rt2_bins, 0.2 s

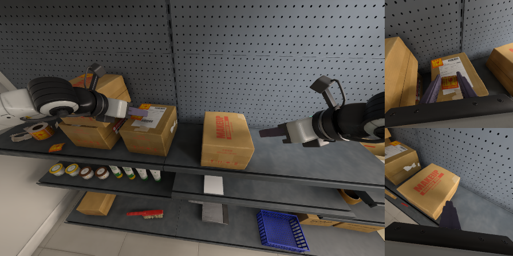R 489 -212 1070, 61 27 -74, 40 -92 0, 0. L 557 255 1084, 75 -16 -64, -20 -98 0, 49. Base. Head 5 41. Camera 154 7 1370, 75 6 -66, 8 -100 0

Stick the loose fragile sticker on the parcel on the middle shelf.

0 128 128 128 128 128 128 255 141 95 132 129 128 133 162 128 128 128 128 128
